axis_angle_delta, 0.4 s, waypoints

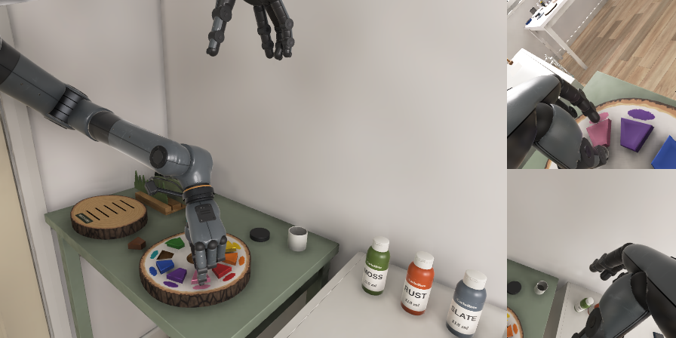R 505 -22 467, 0 0 -100, 100 0 0, 96, tips 17 -13 122, 29 106 123, 6 107 125, -18 107 121. L 428 4 47, 0 0 -100, 12 99 0, 18, tips 16 -23 123, 26 -70 125, 6 -45 64, -13 -42 57. Camera 204 -500 453, 53 78 -33, 83 -55 3

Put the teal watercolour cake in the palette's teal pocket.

right position: -0.1 0.0 0.1; thumb: 0.0 0.0 0.0
left position: 0.1 0.2 0.2; gripper: 2.4; thumb: 0.0 0.4 0.0; index: 0.0 -0.4 0.0; middle: 0.0 0.1 0.9; ring: 0.0 0.1 0.8
